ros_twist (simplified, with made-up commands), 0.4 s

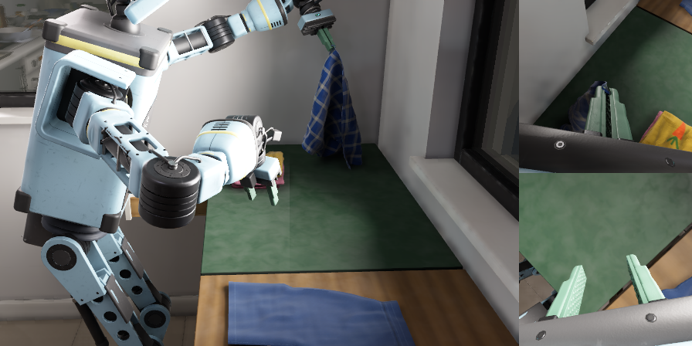R 388 -172 970, 22 35 -91, 85 -53 0, 50. L 632 417 1224, 41 -58 -71, -89 -44 -15, 2. Base. Camera 328 -1394 1533, 4 92 -38, 100 -4 0

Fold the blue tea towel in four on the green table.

right_twist: {linear: {x: 0.000, y: 0.000, z: 0.000}, angular: {x: 0.00, y: 0.00, z: 0.00}}
right_gripper: {position: 0.050}
left_twist: {linear: {x: 0.005, y: -0.139, z: 0.102}, angular: {x: -0.20, y: -0.12, z: -0.07}}
left_gripper: {position: 0.005}
cmd_vel: {linear: {x: 0.000, y: 0.000}, angular: {z: 0.000}}
